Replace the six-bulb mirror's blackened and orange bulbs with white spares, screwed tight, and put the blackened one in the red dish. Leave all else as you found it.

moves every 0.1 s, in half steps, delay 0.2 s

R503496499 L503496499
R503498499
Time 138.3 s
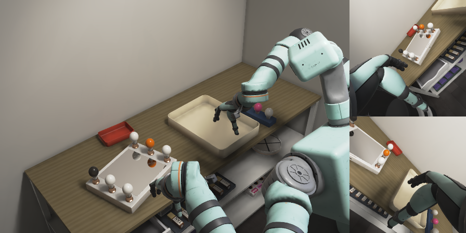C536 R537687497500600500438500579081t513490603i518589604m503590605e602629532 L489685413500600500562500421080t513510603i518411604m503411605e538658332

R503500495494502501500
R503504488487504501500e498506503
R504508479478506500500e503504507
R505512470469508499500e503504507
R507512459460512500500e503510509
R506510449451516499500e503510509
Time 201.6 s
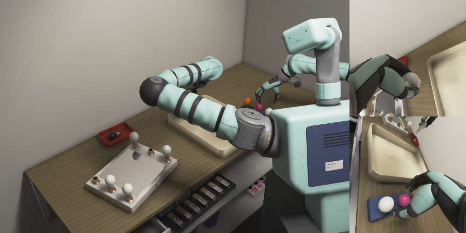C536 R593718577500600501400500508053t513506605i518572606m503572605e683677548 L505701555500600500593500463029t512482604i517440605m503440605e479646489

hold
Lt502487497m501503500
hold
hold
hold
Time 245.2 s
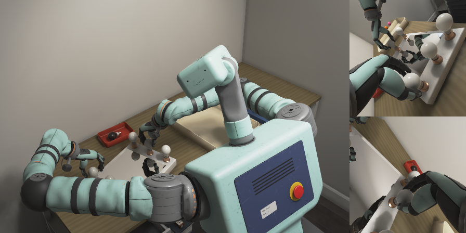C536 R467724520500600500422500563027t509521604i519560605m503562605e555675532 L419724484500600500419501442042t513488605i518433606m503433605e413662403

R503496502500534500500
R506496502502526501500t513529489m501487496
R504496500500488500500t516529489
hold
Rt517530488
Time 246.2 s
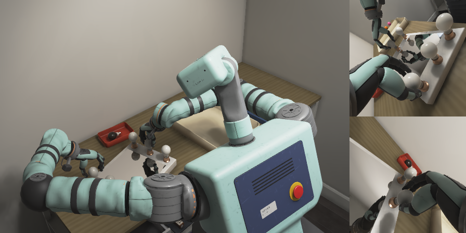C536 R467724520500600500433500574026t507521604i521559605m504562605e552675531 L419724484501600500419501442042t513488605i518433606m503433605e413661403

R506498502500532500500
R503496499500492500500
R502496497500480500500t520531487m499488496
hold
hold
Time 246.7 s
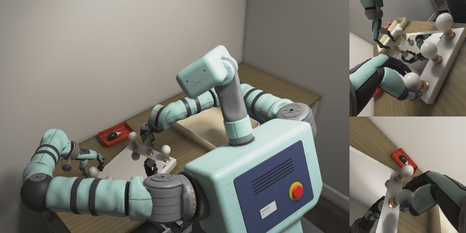C536 R467724521500600500438500579027t507521604i519559605m504561605e552675531 L419724484501600500419501442042t513488605i518433606m503433605e413661403

Rt519531486
Rt513521493i498486496m500493497
Rt504505499i499497499m500498499
Rt500499500i500501500m500501500
Rt501498500i500501500m500501500
Rt501498500i500501500m500501500
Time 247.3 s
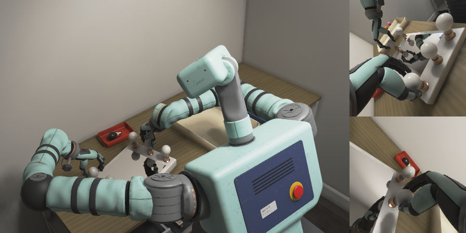C536 R467724520500600500438500578028t507521604i519560605m504562605e551675531 L419724484500600500419501442042t513488605i518433606m503433605e413661403

R503496499t501498500i500502500m500502500
Rt502492500i500506500m500506500
Rt504493501i499507500m500506500
Rt504495501i499503500m500503500
Ri499500500m500499500
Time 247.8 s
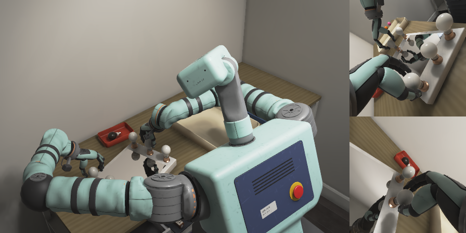C536 R467724520500600500439500579036t507516604i519564605m503566605e551675530 L419724484500600500419501442042t513488605i518433606m503433605e413661403

R503490499500498500500t502496500i499502500m500502500 L503490499500498500500t500504500i500496499m500496500
R503474499500492500500t502495500i500504500m500504500 L503474499500492500500t500505500i500495499m500495500
R503452499500484500500i500504500m500504500 L503452499500484500500m500495500
R504428498500474500500m500502500 L504430498500474500500i500498500
R509414494500468500500 L506416494500468500500
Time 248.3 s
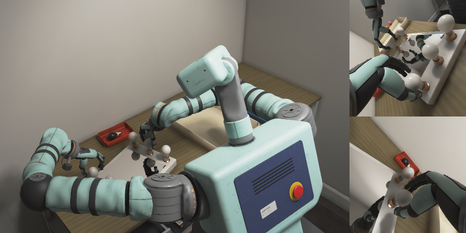C536 R467722520500600500437500578048t512509605i518570605m503570605e552674531 L420722484501600500420501440048t513491605i518430605m503430605e413660403

R522408488500466500500 L514410483499466502500
R537414483500466500500 L523414472499466502500
R548432477500466500500 L531428463500466500500
R551448473500468500500 L533446460501468498500
R543466478500474500500 L526464467498474499500
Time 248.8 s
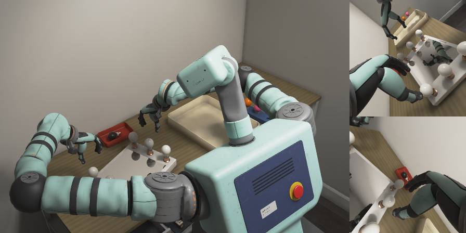C536 R471700518500600500417500556053t513507605i518572605m503572605e559663535 L422701481499600500441500419052t513493605i518428605m503428605e414649391

R530480486498482499500 L519478479498482499500
R516490494 L511490490
hold
hold
hold
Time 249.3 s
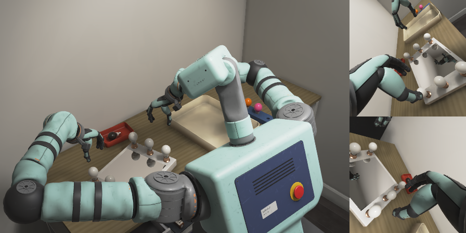C536 R480692513500600500408500538053t513507605i518572605m503572605e568660538 L428693474500600500459500409052t513493605i518428605m503428605e417644380

hold
hold
hold
hold
hold
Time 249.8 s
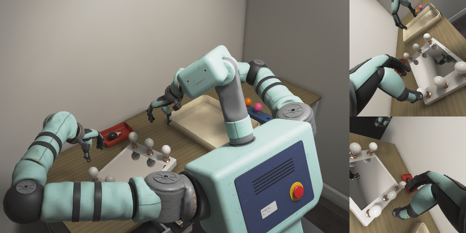C536 R480692513500600500408500538053t513507605i518572605m503572605e568660538 L428693474500600500459500409052t513493605i518428605m503428605e417644380

hold
hold
hold
hold
hold
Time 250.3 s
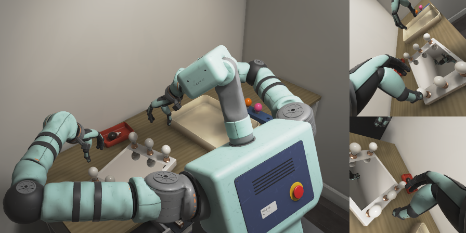C536 R480692513500600500408500538053t513507605i518572605m503572605e568660538 L428693474500600500459500409052t513493605i518428605m503428605e417644380

done
